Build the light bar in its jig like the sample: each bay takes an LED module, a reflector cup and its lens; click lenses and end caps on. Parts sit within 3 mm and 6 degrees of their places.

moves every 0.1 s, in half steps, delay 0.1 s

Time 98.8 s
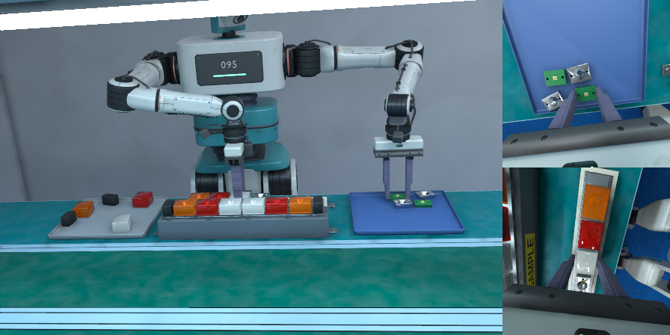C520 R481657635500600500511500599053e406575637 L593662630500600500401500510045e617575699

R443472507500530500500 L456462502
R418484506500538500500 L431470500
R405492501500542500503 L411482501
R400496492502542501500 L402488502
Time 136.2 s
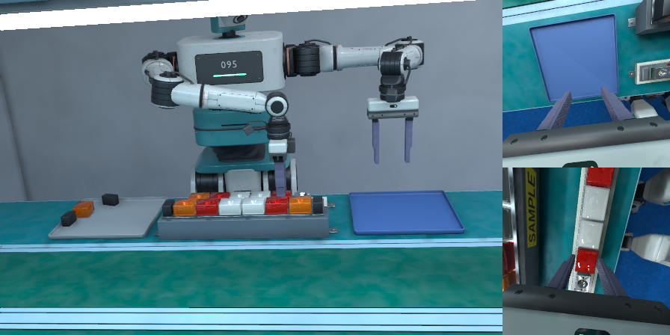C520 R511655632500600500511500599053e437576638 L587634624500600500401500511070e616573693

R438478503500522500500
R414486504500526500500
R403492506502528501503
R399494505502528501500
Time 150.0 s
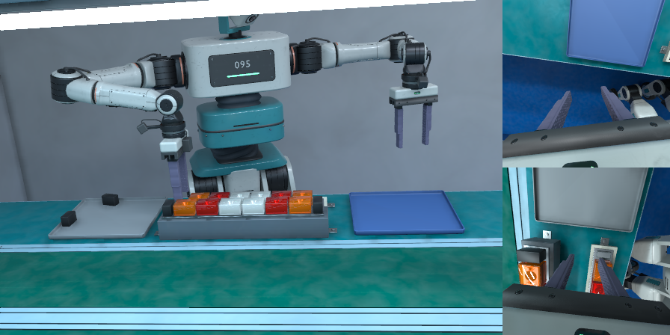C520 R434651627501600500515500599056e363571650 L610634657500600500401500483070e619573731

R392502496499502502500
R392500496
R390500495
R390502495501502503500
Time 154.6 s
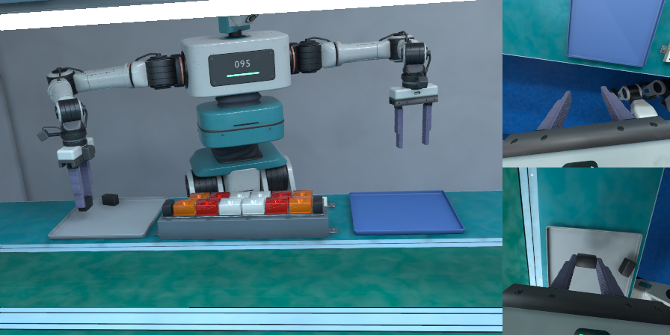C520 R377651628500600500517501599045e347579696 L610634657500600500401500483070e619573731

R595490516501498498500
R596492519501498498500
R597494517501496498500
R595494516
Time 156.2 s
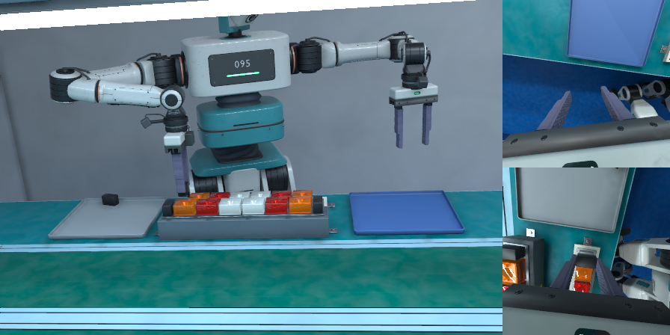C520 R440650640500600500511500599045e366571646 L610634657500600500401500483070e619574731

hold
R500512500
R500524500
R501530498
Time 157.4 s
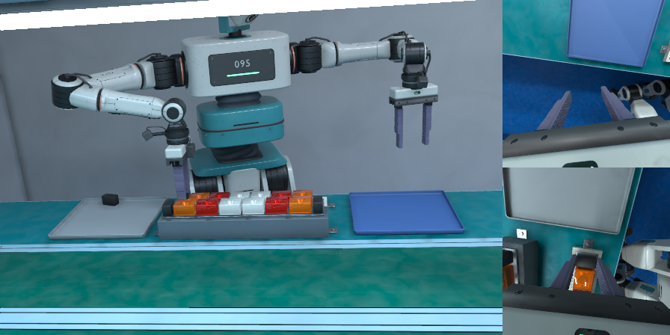C520 R440659640500600500511500599045e367575645 L610634657500600500401500483070e619573731

hold
R500510500
R500506500500500500510
R502504501500500500507
hold
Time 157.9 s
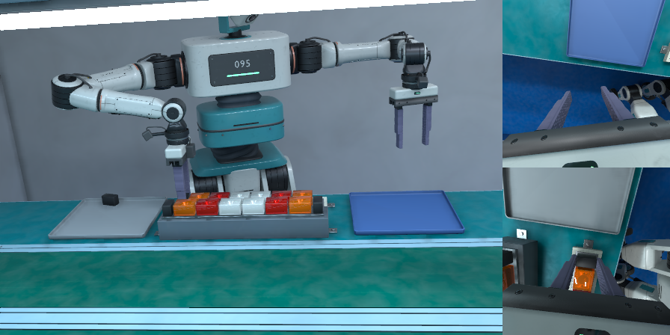C520 R440659640500600500511500599045e367575645 L610634657500600500401500483070e619574731

hold
R501504498
hold
hold
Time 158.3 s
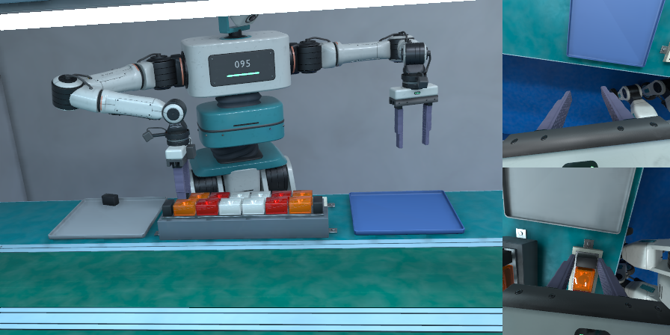C520 R440660640500600500511500599052e367575645 L610634657500600500401500483070e619574731

hold
R500480500
R496462500500498500500
R473462493500482500500
R445472487500464500500
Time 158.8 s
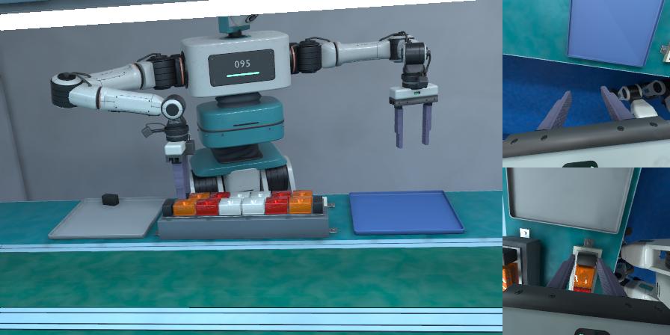C520 R440656640500600499510500599052e366573646 L610634657500600500401500483070e619574731

R421482488500454500500
R403492494502450501504
R398496502502450501500
R399498511499450502500
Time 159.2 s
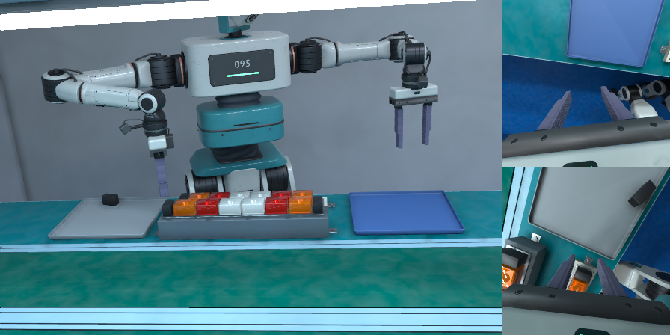C520 R424651637501600500478500598052e354574665 L610634657500600500401500483070e619574731

R401500521499448502500
R404502530499448502500e482522631
R406504540499450502500e497528630
R412504547499450502500e509516622
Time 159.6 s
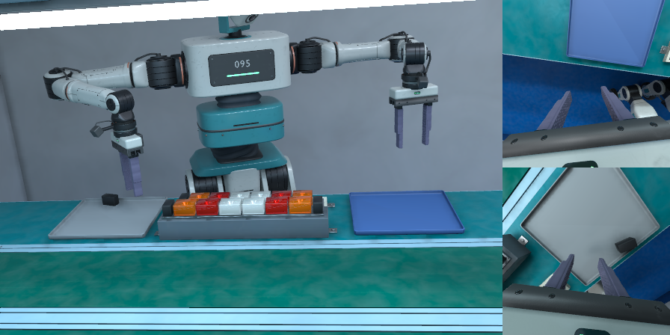C520 R399651643501600500439501579056e347579702 L610634657500600500401500483070e619573731

R424506549501448503500e515506607
R440510547501450503500e519506592
R457514537499458502500
R472516527501468503500
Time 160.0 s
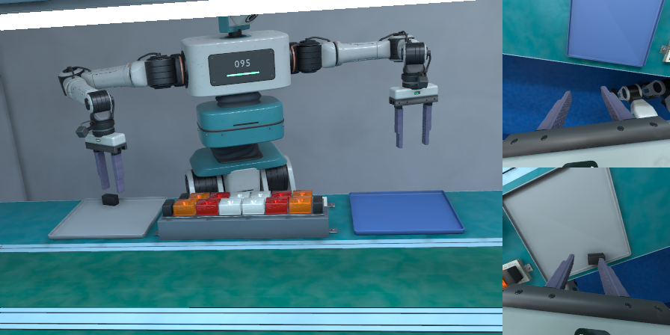C520 R384653653501600500414501551056e351580723 L610634657500600500401500483070e619573731

R488510514501482503500
hold
hold
hold
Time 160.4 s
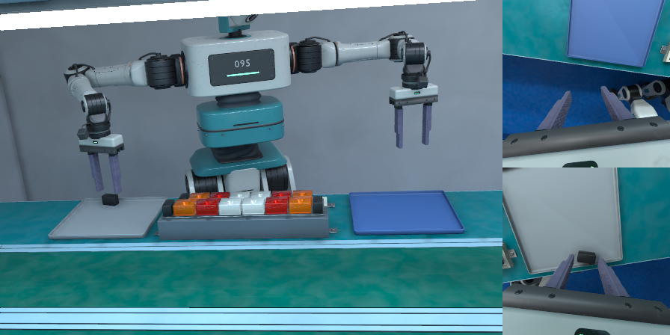C520 R381655656500600500409500541056e352579725 L610634657500600500401500483070e619573731

R497508501
R497518501
R497528501
R500530500
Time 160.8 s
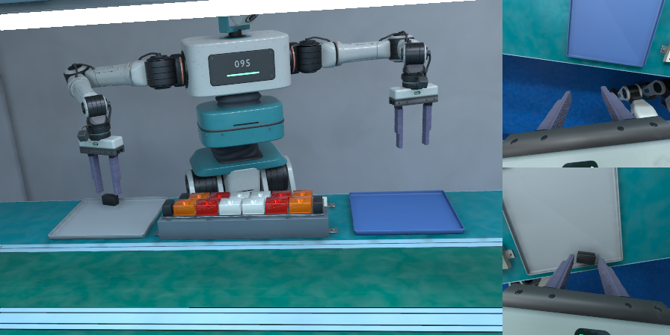C520 R381657656500600500409500541056e352579725 L610634657500600500401500483070e619573731

R500522500
R500510500
hold
hold
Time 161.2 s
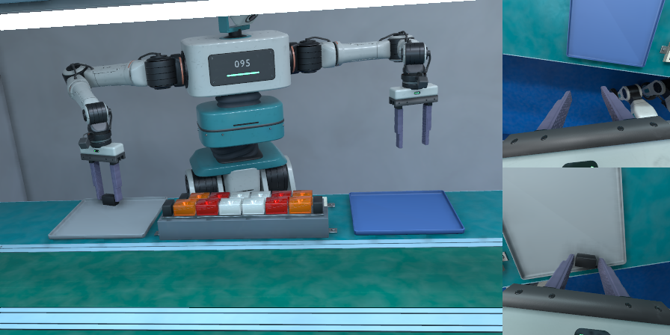C520 R381661656500600500409500541056e351579724 L610634657500600500401500483070e619573731

R500500500500500500460
R500500500500500500460
R500500500500500500460
hold
R500500500500500500460
R500500500500500500490
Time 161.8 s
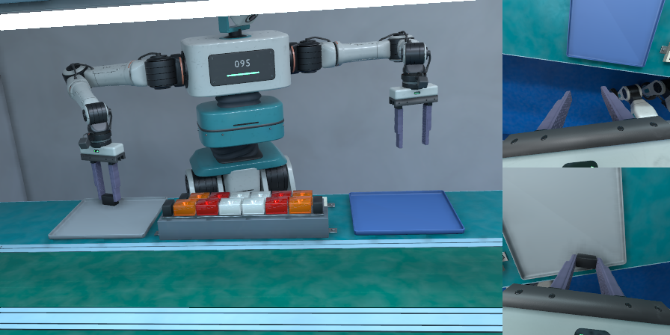C520 R381661656500600500409500541045e351578724 L610634657500600500401500483070e619573731

R500500500500500500490
R500500500500500500490
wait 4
R500480500e503508510
R503460497
R522462477500508500500
R544474455500518500500
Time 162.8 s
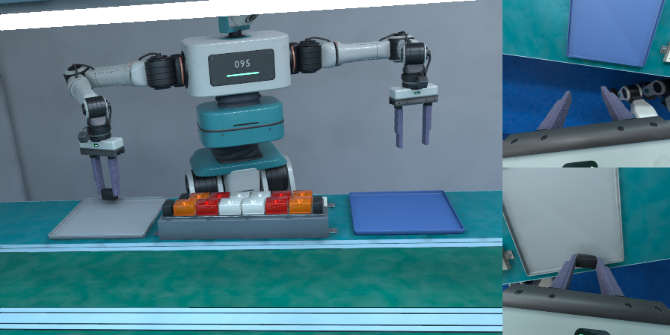C520 R383655654500600500410500544045e351579722 L610634657500600500401500483070e619573731

R565482444502520501500
R583486443501522498500
R594490449499522497500
R597492457499522497500
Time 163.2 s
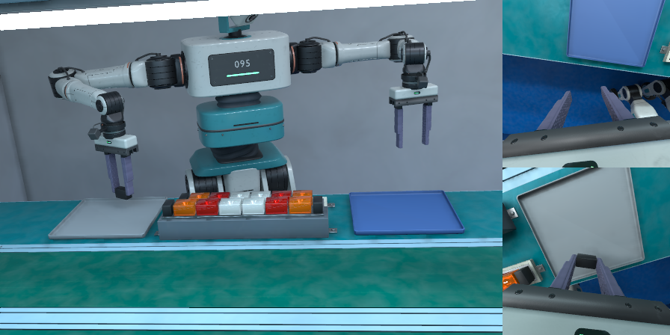C520 R400652642500600500418500558045e347577694 L610634657500600500401501483070e619573731

R601492467501522498500
R604494477501524498500
R606494488498524499500e547478377
R606494499498522499500e558476381
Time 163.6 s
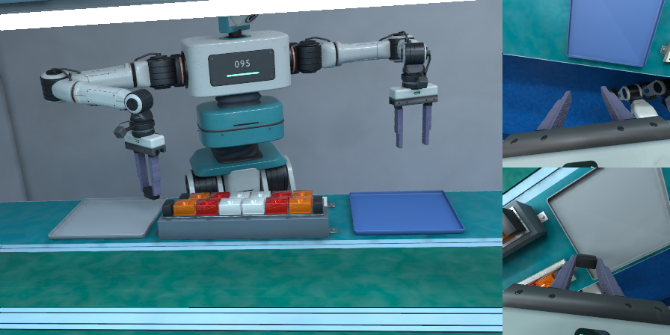C520 R423650637499600500430499571045e354573664 L610634657501600500401501483070e619573731

R606494510499522497500e570480390
R605494518501522498500e583482395
R603494528501522498500e592484403
R601496532499524497500e599488415
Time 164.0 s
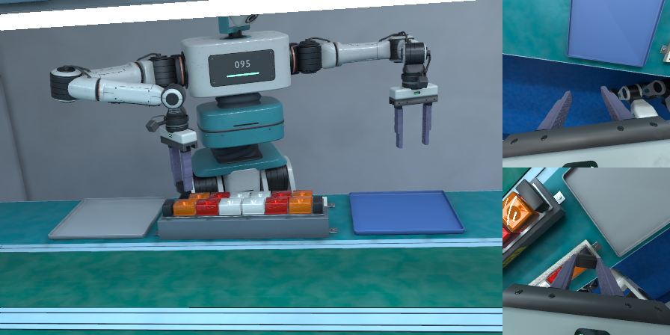C520 R446649641499600500443499582045e373568639 L610634657501600500401501483070e619573731

R602496515501524498500e605494426
R604496494501522498500e609496438
R605498484501522498500e608498451
R606498482499522497500e605500463
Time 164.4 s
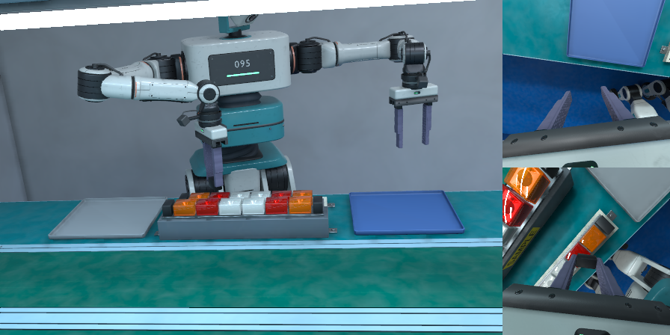C520 R466648642499600500456499590045e392567627 L610634657501600500401501483070e619573731

R605496480499522497500e601498474
R605498480499522497500
R607498480499524497500
R605498480499524497500
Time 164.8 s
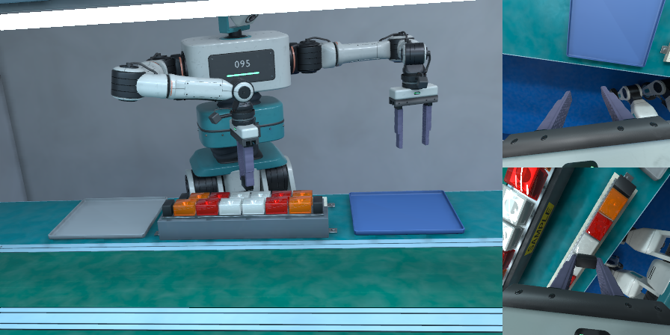C520 R493648637499600500475499597045e421567620 L610634657501600500401501483070e619574731

R605500480499522497500
R605502480499522497500
R605502480499522497500
R603502479499522497500
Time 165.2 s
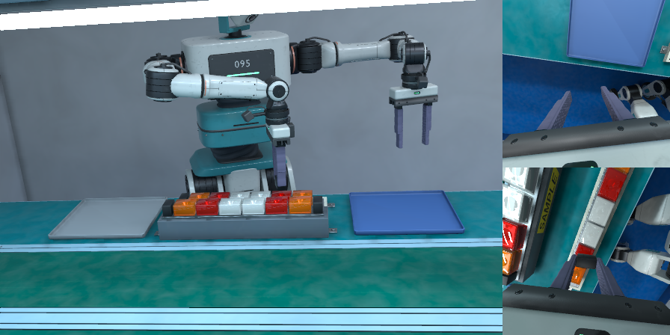C520 R516648633499600501492499600045e443570622 L610634657501600500401501483070e619574731

R592506481499522497500
R578508482496522499500
R560508485496518499500
R541510488499514497500
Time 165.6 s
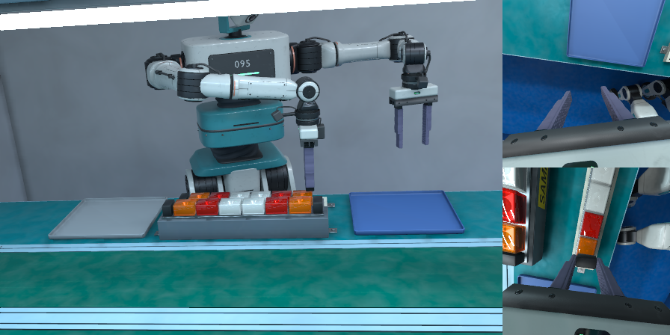C520 R534649630499600500508500600045e460572628 L610634657500600500401501483070e619574731

R519508490499508497500
hold
R501500498
hold
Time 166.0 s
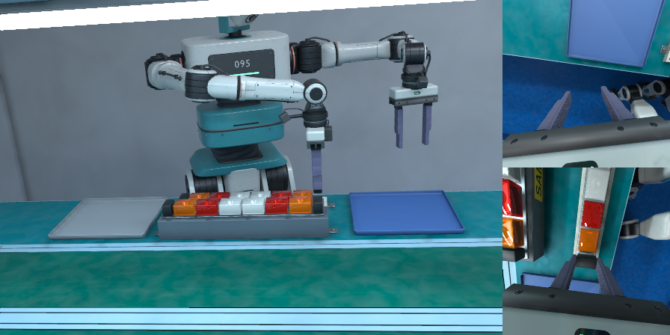C520 R537650629500600500511500599045e462573629 L610634657500600500401500483070e619574731

R500502500
R500510500
R501522498
R501528498
R500530500
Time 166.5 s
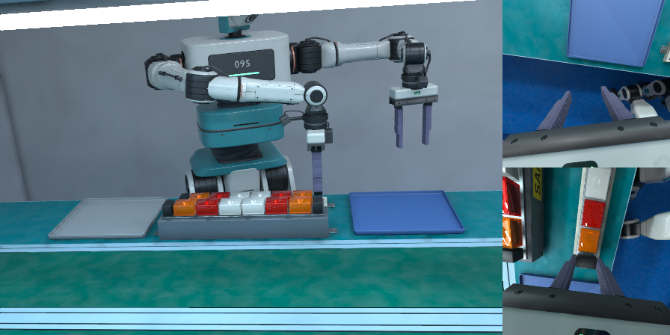C520 R537654629500600500511500599045e462575630 L610634657500600500401500483070e619574731

R500524500
R500518500
R500516500
R500514500
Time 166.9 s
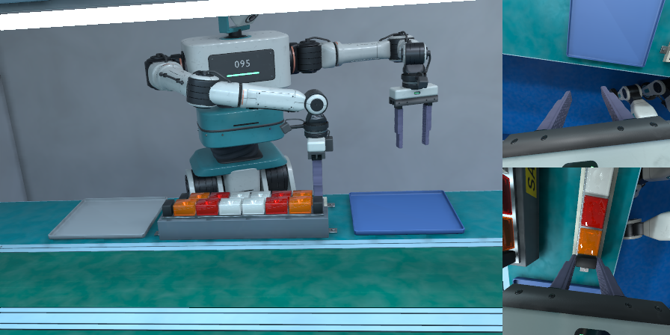C520 R537659629500600500511500599045e463578630 L610634657500600500401500483070e619574731

R500512500
R500516500
hold
hold
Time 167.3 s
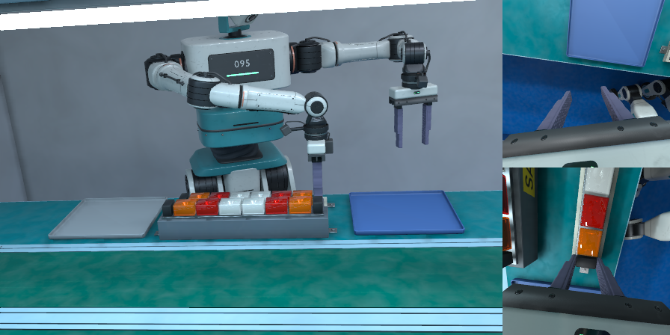C520 R537659629500600500511500599045e463578630 L610634657500600500401500483070e619573731

R501510498
R501504498500500500510
R501504498500500500507
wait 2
R500502500
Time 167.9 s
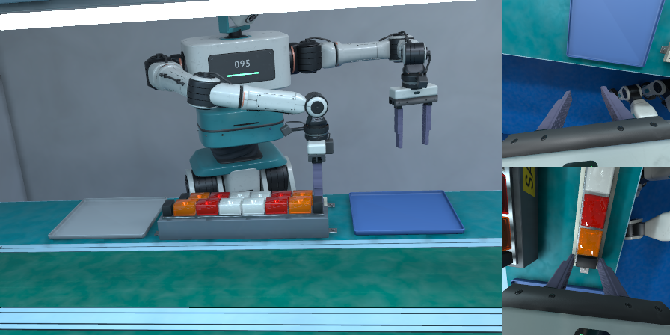C520 R537660629500600500511500599055e463578630 L610634657500600500401500483070e619574731

hold
hold
hold
R500482500
R497462501
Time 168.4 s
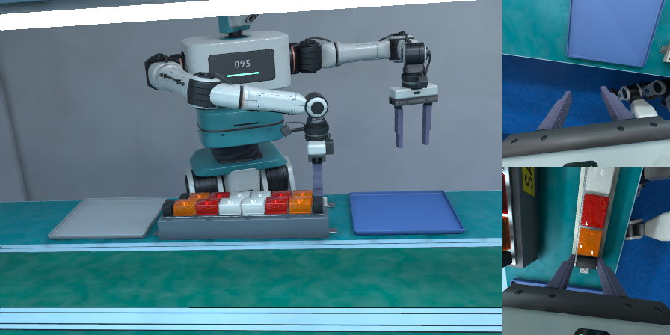C520 R537659629500600500511500599052e463577630 L610634657500600500401500483070e619574731

R485450505
R468446511
R449442519
R438442525502500501517
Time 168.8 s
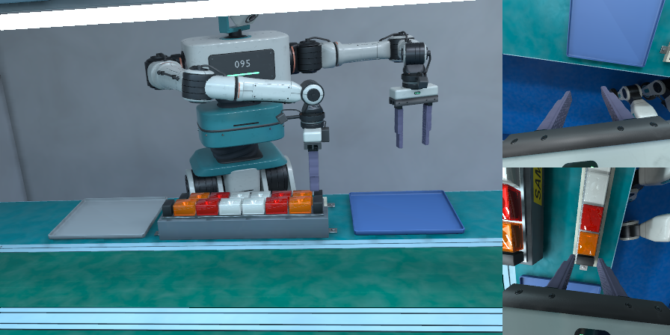C520 R532648631500600499511501599052e455570626 L610634657500600500401500483070e619574731

R431444526
R429448526
R433456523
R442464522
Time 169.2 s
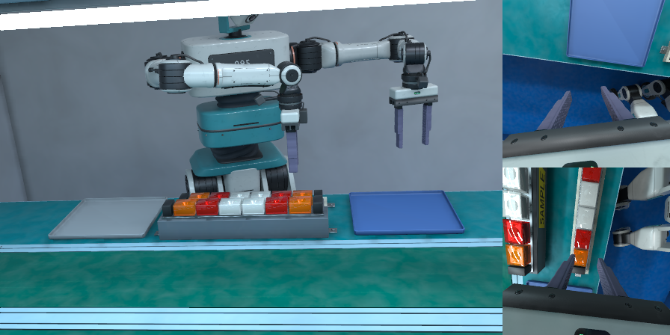C520 R519637636501600499511501599052e444564623 L610634657500600500401500483070e619574731

R455480516
R469494513
R484502507
R495502502
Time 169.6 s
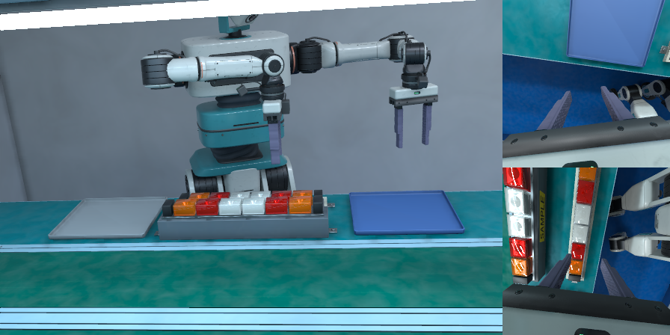C520 R508632640500600500511500599069e435561622 L610634657500600500401500483070e619574731

hold
R500500500500500500500
hold
hold
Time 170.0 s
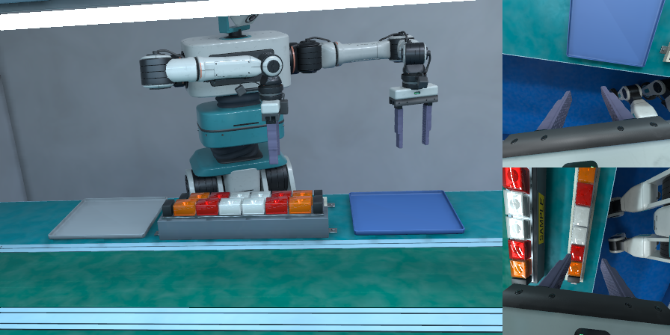C520 R508632640500600500511500599069e435561622 L610634657500600500401500483070e619574731

hold
hold
hold
hold
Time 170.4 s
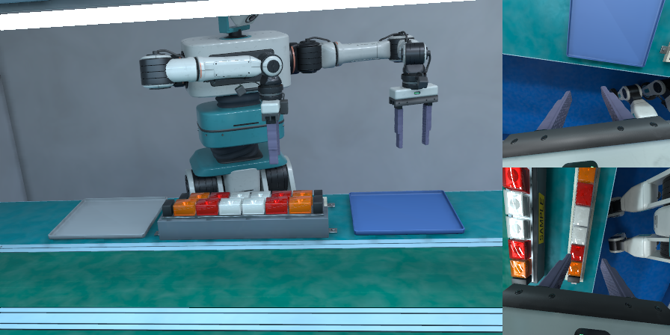C520 R508632640500600500511500599069e435561622 L610634657500600500401500483070e619574731

done
